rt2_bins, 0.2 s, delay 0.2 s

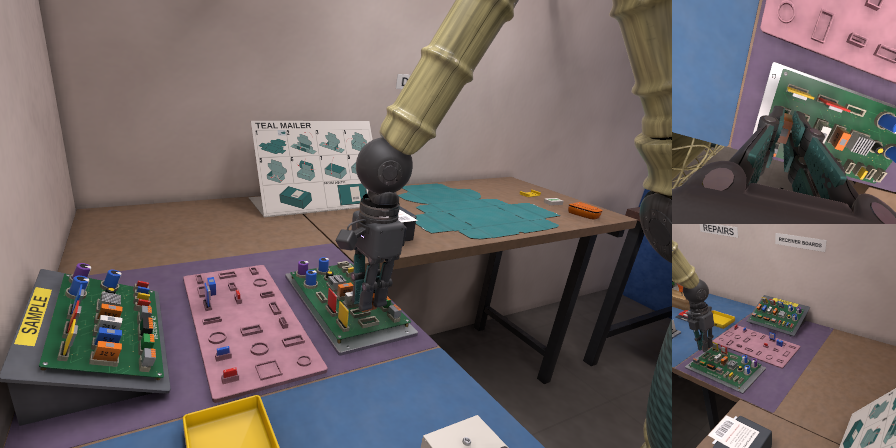R 563 -257 70, 0 0 -100, 44 -90 0, 12. Base. Camera 650 370 448, -3 -93 -37, -100 1 6

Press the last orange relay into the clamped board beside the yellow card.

0 128 128 127 128 128 127 255 128 128 128
